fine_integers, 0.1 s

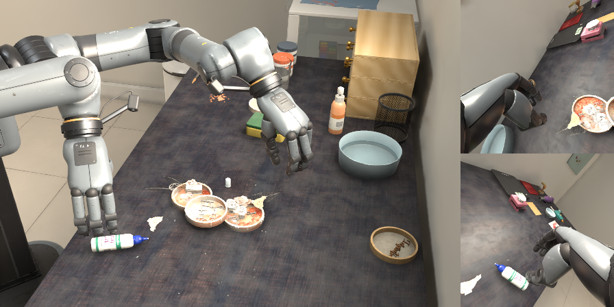R 477 203 852, 0 0 -100, 95 -33 0, 43, tips 17 17 123, 26 77 125, 6 77 124, -15 77 121. L 521 545 858, 7 4 -100, -98 -17 -8, 27, tips 17 -25 123, 25 -68 125, 6 -68 124, -13 -40 67. Camera 1146 38 1437, -70 43 -57, 52 85 0
47687,20280,85154,25586,18228,26,4347,1694,1671,12337,2626,7674,12452,560,7663,12442,-1531,7743,12119,52066,54496,85820,-23452,19700,-420,2651,1704,-2519,12336,2546,-6834,12477,560,-6807,12445,-1311,-4031,6664

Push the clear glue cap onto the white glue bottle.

46969,21221,83735,25821,17891,22,4323,1702,1707,12317,2604,7636,12445,560,7733,12447,-1566,7729,12117,49605,53186,85890,-22987,20538,-367,2655,1686,-2567,12304,2512,-6826,12414,560,-6825,12452,-1318,-4027,6634
